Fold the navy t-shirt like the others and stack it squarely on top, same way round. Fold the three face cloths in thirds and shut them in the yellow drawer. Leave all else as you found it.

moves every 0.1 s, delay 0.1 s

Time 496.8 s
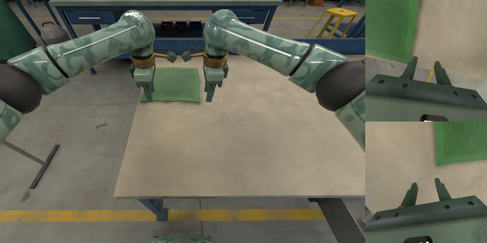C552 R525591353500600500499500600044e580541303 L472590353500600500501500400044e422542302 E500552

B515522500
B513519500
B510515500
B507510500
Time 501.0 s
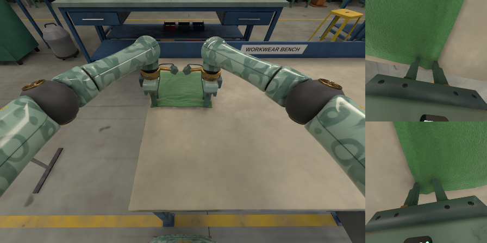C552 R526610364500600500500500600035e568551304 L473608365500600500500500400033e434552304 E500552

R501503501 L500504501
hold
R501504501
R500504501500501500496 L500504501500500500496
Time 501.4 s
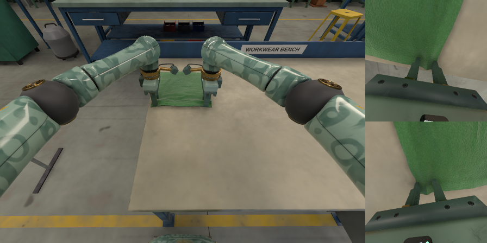C552 R526610364500600500499500600031e568552304 L473608365500600500500500400030e434552304 E500552

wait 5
L499505501
hold
L499504500
hold
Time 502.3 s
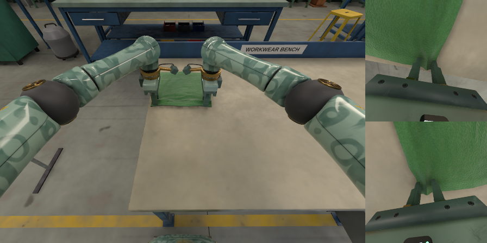C552 R526610364500600501500499600027e568552304 L473608365501600500500500400026e434552304 E500552

hold
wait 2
L500505501
hold
hold
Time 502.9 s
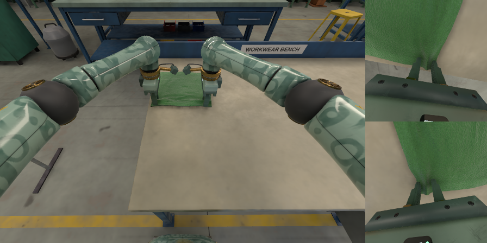C552 R526610364500600501500499600027e568552305 L473608365501600500500500400026e434552304 E500552

L499504500
hold
hold
L499505500
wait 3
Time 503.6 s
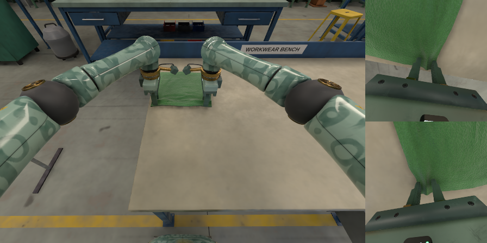C552 R526610364500600501500499600027e568551304 L473608365501600501500501400026e434552304 E500552

hold
hold
L499504500
hold
L499505500
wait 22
R501504501499500500495 L499504500499500501496
L499504501
R500504501500500500500 L499505501
hold
hold
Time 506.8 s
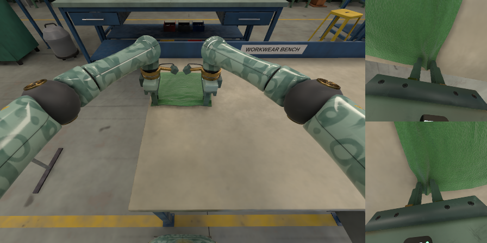C552 R526610364500600500500500600022e567551305 L473608365500600500500500400022e435552304 E500552

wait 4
L500504500
hold
hold
hold
L499505501
hold
hold
hold
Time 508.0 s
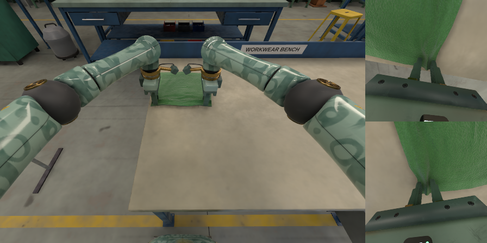C552 R526610364500600500500500600022e567551305 L473608366500600500500500400022e435552304 E500552

R501505500 L500504500
R501505501500500500496 L500504500500499500495
R501504501 L500505501
L499505501500500500500
hold
R500504500500500499495 L499504501500500500496
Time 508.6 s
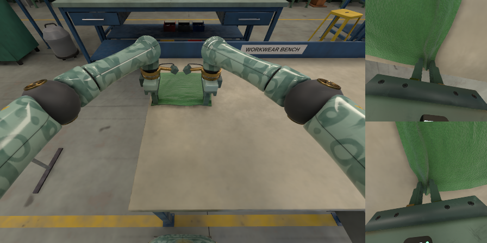C552 R526610364500600500500500600018e568551305 L473608366500600500500500400017e435552304 E500552

R500504501
hold
hold
R501504501499500500497 L500505501500500501496
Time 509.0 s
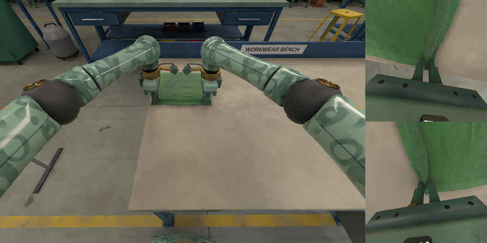C552 R526610364500600501500499600013e567551305 L473608366501600500500500400014e435552304 E500552

R501504501499500500506
R500504501500500500500
hold
R500504500500500500490 L499504501499500500495
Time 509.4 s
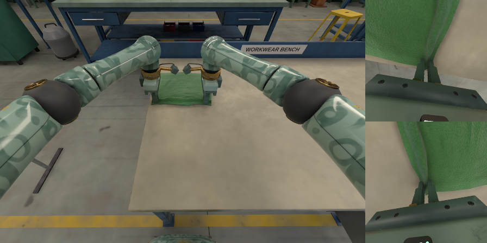C552 R526610364500600500500500600010e567551305 L473608366500600501500501400010e435552304 E500552

R500505501 L499504501499500500495
L500504501500500500500
R501504500 L500505501
R501504501
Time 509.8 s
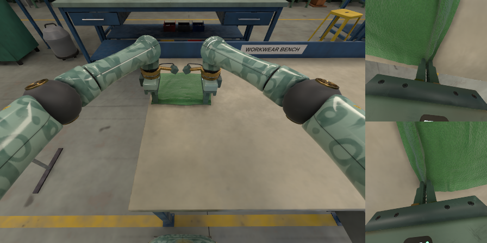C552 R526610364500600500500500600004e567551305 L473608366500600500500500400005e436552304 E500552

L499504501500500500490
hold
hold
L499505500
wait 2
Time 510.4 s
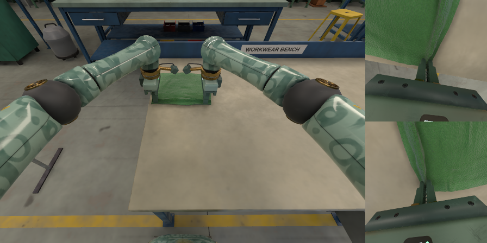C552 R526610365500600500500500600004e567551305 L473608366500600501500501400005e435552304 E500552

hold
R501498500 L500498500
R501491500 L500491499499499501500
R500486500 L500485499
R500482497 L500481496
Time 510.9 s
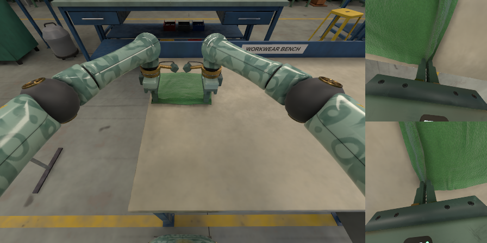C552 R526607364500600500500500600004e568550304 L473605365500600500500500400004e435550304 E500552

R502477490 L501478489
R504473483 L503474482
R504472479 L504472478
R504471479 L504471477
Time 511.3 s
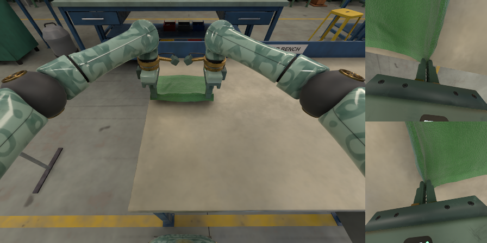C552 R527597360500600501500499600004e573546304 L474596360500600501500501400004e430547304 E500552

R504472479 L504472478
R504474480 L503474480498499500500
R503483487 L502483487
L501494495
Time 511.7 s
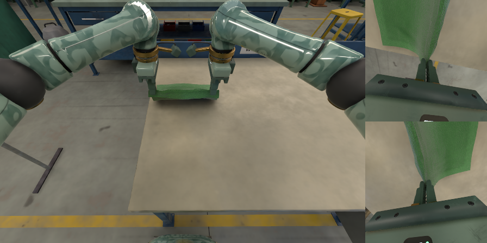C552 R529585352500600501500499600004e583539303 L476583352499600500500500400004e423539304 E500552

R500500500499500499500 L500500499
R500500500 L500500499500500500500
L500499499
hold
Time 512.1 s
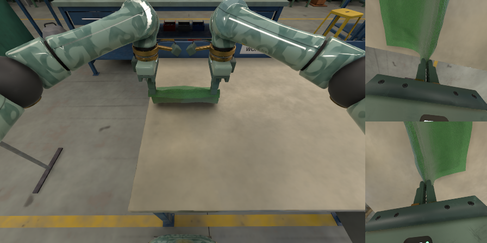C552 R529585351501600500500500600004e582539303 L476583351499600499500499400004e423539303 E500552

hold
hold
B497499500
B486497500
L500499498 B473495501
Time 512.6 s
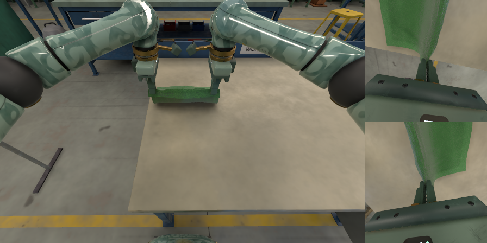C552 R529585351501600499500501600004e583539301 L476584351500600499500499400004e424539302 E500552

B468494501
B475494501
hold
hold
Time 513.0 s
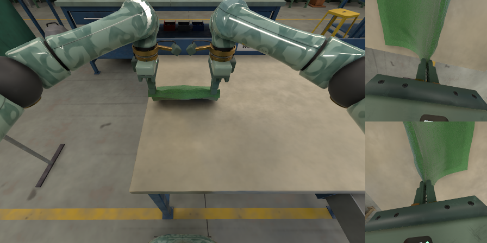C551 R529585352501600501500499600004e582539305 L476583352499600500500500400004e423539305 E500552

hold
hold
hold
hold
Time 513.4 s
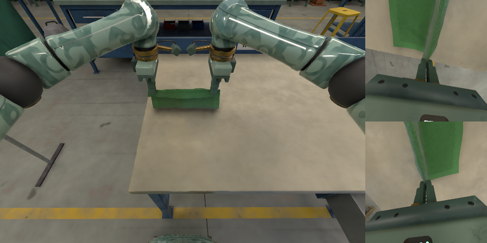C552 R529585351501600500500500600004e582539303 L476583351500600499500499400004e423539303 E500552

hold
hold
hold
hold
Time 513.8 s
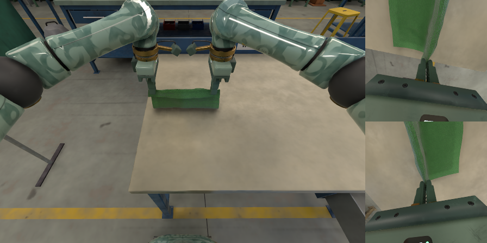C552 R529585351500600500500500600004e582539303 L476583351500600499500499400004e423539303 E500552

hold
R500496499 L500496499
R500489499e499488497 L500489499e501487497
R500482499e497479494 L500482499e503478494
R500475498501500500500e496475493 L500476498501500500500e504474493
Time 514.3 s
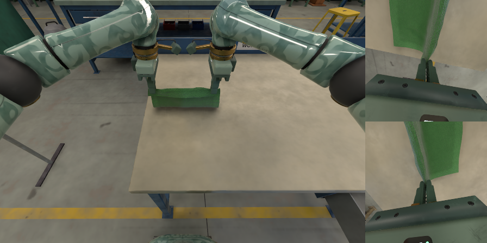C552 R529584352500600500500500600004e581536303 L476582352500600499500499400004e424536303 E500552

R500473498e496474493 L500473498e504473493
R500475500e495475494 L499474499e505474494
R500479500e495479494 L499478500e505478494
R500480499e495480494 L500480500e506480494
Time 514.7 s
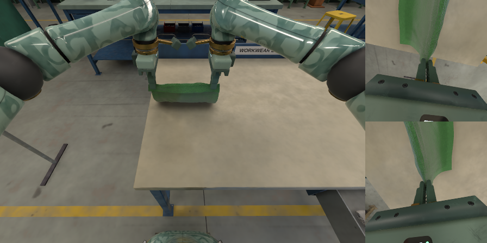C552 R529583356500600500500500600004e579535305 L476581356500600500500500400004e426534305 E500552

R500479499e495480494 L500480499e506480494
R500478500e494479494 L500479499e506479494
R500479500e494479495 L500479499e506479495
R500481500e495481495 L500480500e506480495
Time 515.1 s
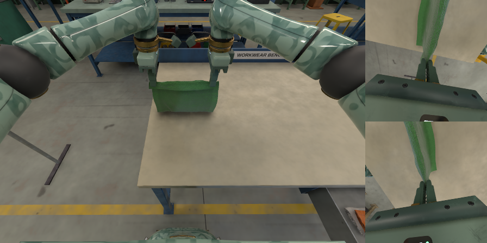C552 R529583360500600500500500600004e577536306 L476581360500600500500500400004e428536307 E500552

R500481499e495482495 L500481500e506481495
R500480500e495481495 L500480499e506481495
R500479500e494481495 L499480499e506481495
R500480500e494482495 L500481500e507482495
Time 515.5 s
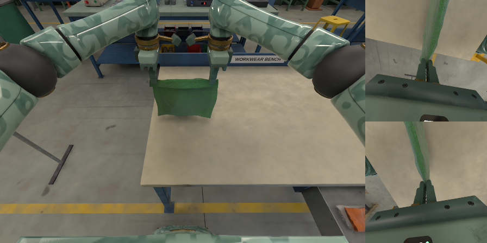C552 R529584364500600500500500600004e574536307 L476582363500600500500500400004e431535308 E500552

R500483500e494483495 L500483500e508483495
R500490500e495489497 L500489499e506489497
Re498496498 L500495500
hold
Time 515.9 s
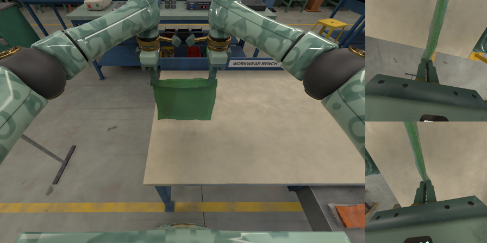C552 R529586367501600500500500600004e572539309 L476584366500600500500500400004e433539309 E500552

hold
hold
hold
L500499499499500500500
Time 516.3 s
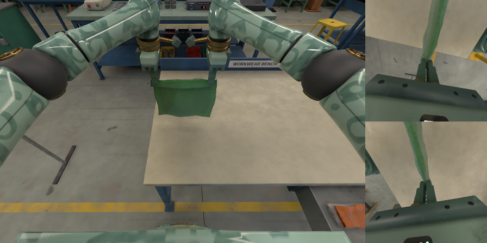C552 R529586366501600500500500600004e572539308 L476584366500600500500500400004e433539309 E500552

hold
hold
hold
hold
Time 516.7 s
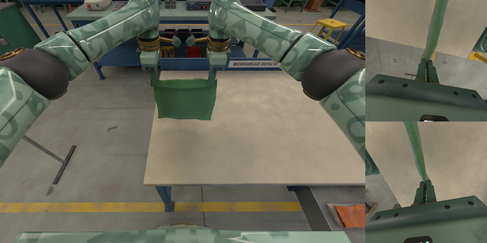C552 R529586366501600500500500600004e572539308 L476584366500600499500499400004e434539309 E500552

hold
hold
hold
hold
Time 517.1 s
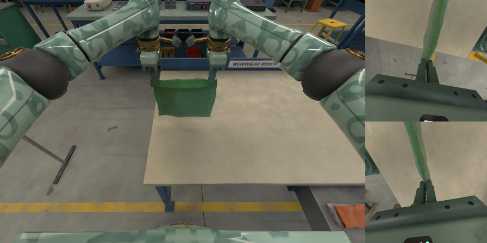C552 R529586366501600500500500600004e572539308 L476584366500600499500499400004e434539309 E500552

hold
hold
L500499499
hold
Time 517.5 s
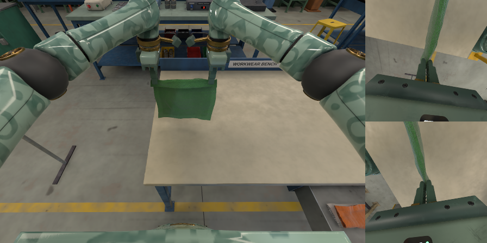C552 R529586367501600500500500600004e572539309 L476584366500600499500499400004e434539309 E500552

hold
hold
hold
hold
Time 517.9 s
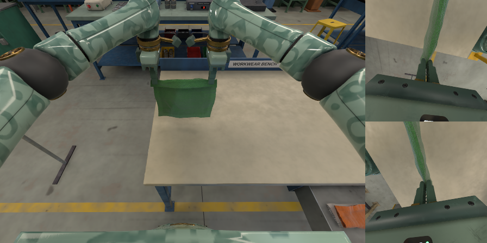C552 R529586366501600500500500600004e572539309 L476584366500600499500499400004e434539309 E500552

hold
hold
hold
hold
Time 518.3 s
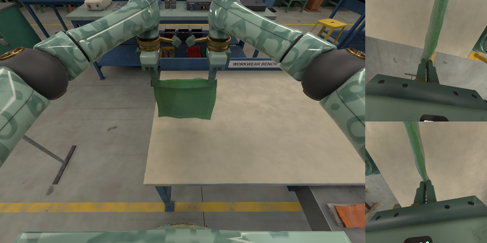C552 R529586367501600500500500600004e572539309 L476584366500600499500499400004e434539309 E500552

hold
hold
hold
hold
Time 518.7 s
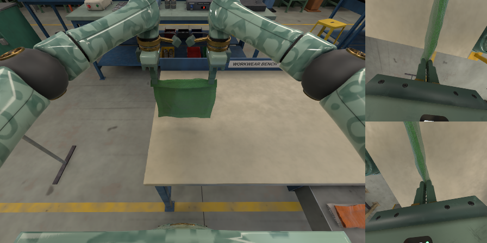C552 R529586367501600500500500600004e572539309 L476584366500600499500499400004e434539309 E500552

hold
hold
hold
hold
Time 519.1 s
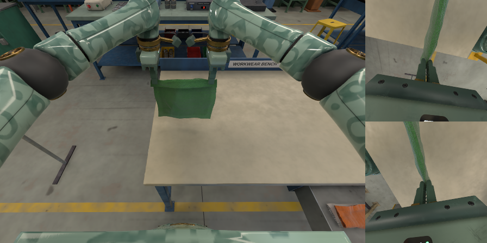C552 R529586366501600500500500600004e572539309 L476584366500600499500499400004e434539309 E500552

hold
hold
R500500485499500500500 L501499486
R501500470497500501500 L501499471498500500500
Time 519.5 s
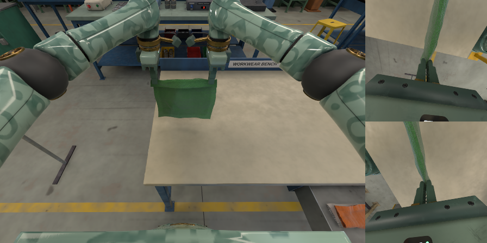C552 R529586366501600500500500600004e572539309 L476584366500600499500499400004e434539309 E500552

R502499461496500501500 L501500462496500500500
R501499457495500500500 L500500458495500500500
R501501455495500500500 L499501456495500500500
R501501455494500500500 L499500455494500500500
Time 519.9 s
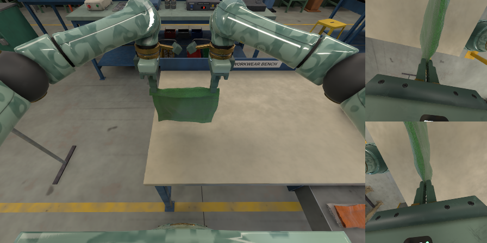C552 R529586350500600496500504600004e586539305 L476584350499600496500496400004e420539306 E500552

R501500455494500500500 L500500455494500500500
R501500456494500500500 L500500456494500500500
R500500456494500500500 L500500456494500500500
R500500456494500499500e513499494 L500500456494500500500
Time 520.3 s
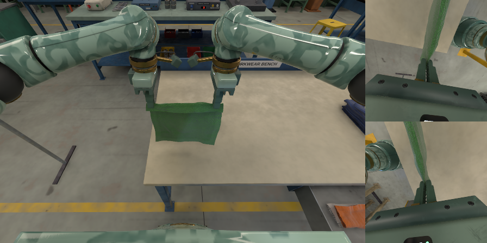C552 R529586331500599489500511599004e594537302 L476585331499599489500489401004e412536304 E500552

R501500455495500499500 L499500455495500500500
R501500456495500500500 L500500456495500500500e488501495
R501500456494500500500 L500500456494500500500
R501500456494500500500 L500500457494499500500
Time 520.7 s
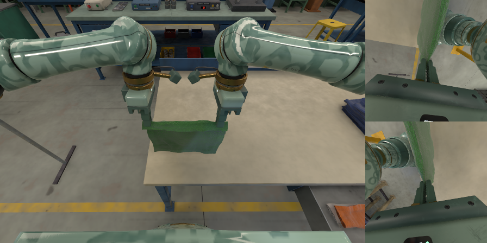C552 R529587312500599483500517599004e599537300 L476585312499598483500483402004e407536301 E500552

R501500456494500500500 L500499456494500500500
R500501457495500500500 L499500457495500500500
R500503465496500499500 L499502465496500500500
R501506473496500499500 L500505473496500500500
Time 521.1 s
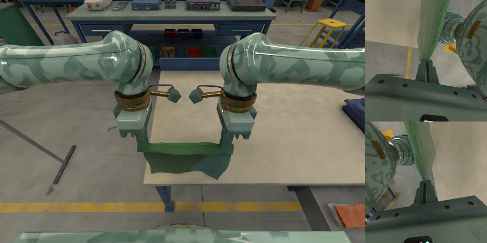C552 R529587296499597477500523597004e601536299 L476585296500597477500477403004e405535300 E500552

R501508477496500500500 L500508477496500500500
R501508479497500500500 L500509479497500500500
R500512484498500500500e500514499 L500512484e499514499
R500516491 L499515490
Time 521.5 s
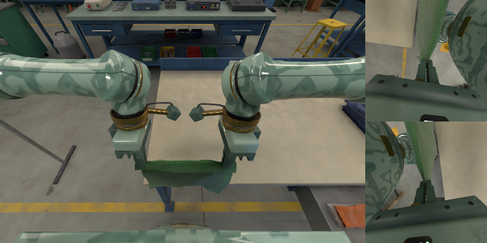C552 R529591285500596473500527596004e602540298 L476589285500596473500473404004e404539300 E500552

R500518495 L499518495
R500517496 L500518496
R500517497 L500517497
R500517500 L500517499
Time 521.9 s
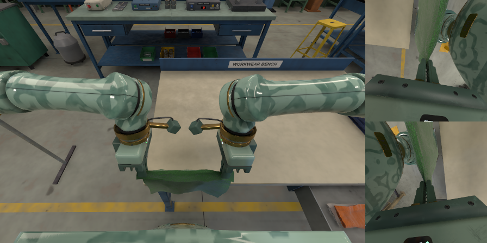C552 R529598283500596472500528596004e602545298 L476596283500596472500472404004e404544299 E500552

R500518501 L499518500
R500517502 L500517502
R500512510502500500500 L500512510502500500500
R500506518504500500500 L500507518504500500500
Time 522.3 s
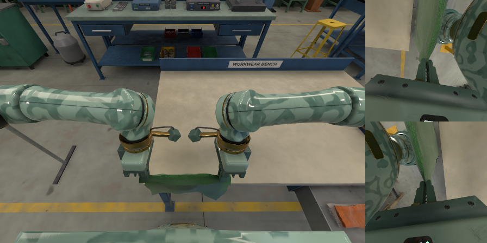C552 R529606284500596473500527596004e601551297 L476604284500596472500472404004e404551298 E500552

R500504522505500500500 L500504522504500500500
R500505523505500500500 L500505523504500500500
R500508524504500500500 L500508524505500500500e501508499
R500511527505500500500 L500512526505501500500
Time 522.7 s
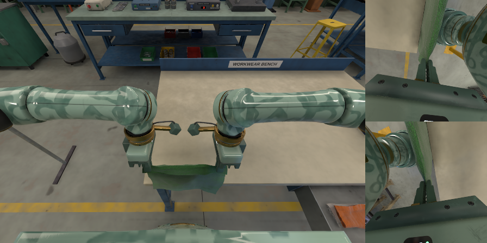C552 R529609292500598478500522598004e601552297 L476607293500597477501477403004e404551298 E500552

R500513529505500500500 L500514528505501500500
R500514528505500501500e497513498 L500514528505500500500
R500515524505500501500e497515497 L500515523505500500500
R500515520505500500500 L500515519505500500500
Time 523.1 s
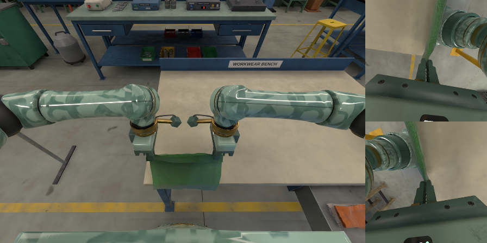C552 R529614304500599484500516599004e600556297 L476612304499599484500484401004e406556298 E500552

R500515518504500500500 L500515518504500500500
R499516518504500500500 L500516518504500500500
R500516518504500500500 L500516517504500500500
R500516517504500500500 L500515517504500500500
